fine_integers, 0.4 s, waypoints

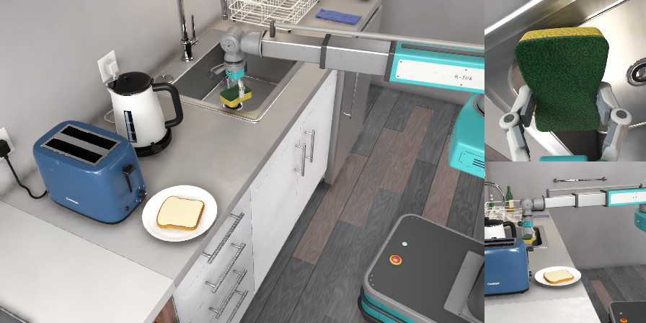R 830 239 970, 0 0 -100, 96 -28 -1, 51. Camera -6 1315 1872, 45 -59 -67, -81 -58 -4
83021,23862,97046,-25060,-18840,10,5125

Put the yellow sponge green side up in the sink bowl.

86933,16983,97009,-25114,-18881,-73,4987
